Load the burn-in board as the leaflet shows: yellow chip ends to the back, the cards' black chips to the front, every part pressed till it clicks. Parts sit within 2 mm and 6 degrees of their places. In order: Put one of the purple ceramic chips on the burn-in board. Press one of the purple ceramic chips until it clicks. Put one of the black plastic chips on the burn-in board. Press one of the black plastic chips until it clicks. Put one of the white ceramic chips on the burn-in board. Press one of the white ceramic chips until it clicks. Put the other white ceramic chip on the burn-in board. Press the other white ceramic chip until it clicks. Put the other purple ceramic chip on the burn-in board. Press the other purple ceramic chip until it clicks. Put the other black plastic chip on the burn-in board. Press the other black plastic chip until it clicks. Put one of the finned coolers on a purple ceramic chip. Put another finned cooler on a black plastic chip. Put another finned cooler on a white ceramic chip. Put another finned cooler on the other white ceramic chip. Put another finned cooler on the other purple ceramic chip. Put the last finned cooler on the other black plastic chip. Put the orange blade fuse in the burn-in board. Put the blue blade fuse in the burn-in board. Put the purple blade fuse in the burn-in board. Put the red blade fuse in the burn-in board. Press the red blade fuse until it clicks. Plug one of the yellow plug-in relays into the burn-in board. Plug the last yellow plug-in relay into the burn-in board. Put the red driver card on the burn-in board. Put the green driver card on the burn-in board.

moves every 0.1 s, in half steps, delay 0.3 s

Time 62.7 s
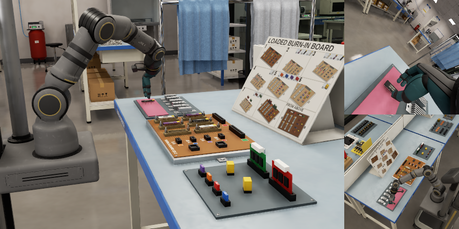C516 R472589642500600500475500597022t513522605i518556606m503557605e443515555

hold
Rt500504500i500495500m500497500
R500500500t500506500i500493500m500495500
Rt500506500i500493500m500494500
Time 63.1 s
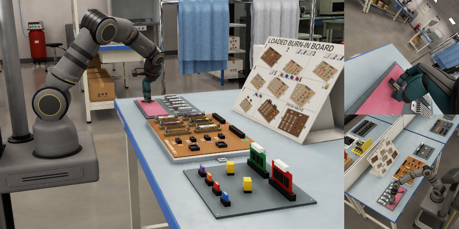C516 R472592642500600500475500597022t513522605i518556606m503557605e445516555

Rt500506500i500493500m500494500
Rt500501499i500498499m500494499
Rt500506498i500494498m500499499
Rt501513496i500491496m500498498
